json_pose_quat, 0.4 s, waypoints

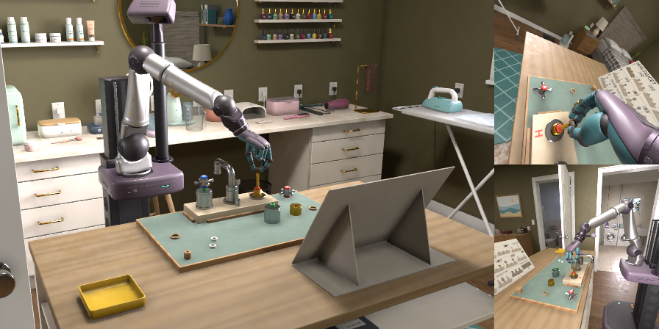R 488 308 157, 0 0 -100, 58 81 0, 12, tips 15 31 125, 24 57 126, 6 58 125, -10 42 57, -22 42 52. Base. Camera 2002 -533 674, -85 45 -28, 47 89 1
{"arm": {"position": [0.488, 0.308, 0.157], "rotation": [0.001, 0.307, 0.952, 0.000], "gripper": 0.012, "thumb": [0.015, 0.031, 0.125], "index": [0.024, 0.057, 0.126], "middle": [0.006, 0.058, 0.125], "ring": [-0.010, 0.042, 0.057], "little": [-0.022, 0.042, 0.052]}, "base": [0.000, 0.000, 0.000]}

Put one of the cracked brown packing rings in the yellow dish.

{"arm": {"position": [0.530, 0.261, 0.169], "rotation": [0.010, 0.362, 0.932, 0.000], "gripper": 0.000, "thumb": [0.017, 0.042, 0.122], "index": [0.023, 0.051, 0.124], "middle": [0.006, 0.055, 0.124], "ring": [-0.011, 0.043, 0.056], "little": [-0.022, 0.042, 0.051]}}
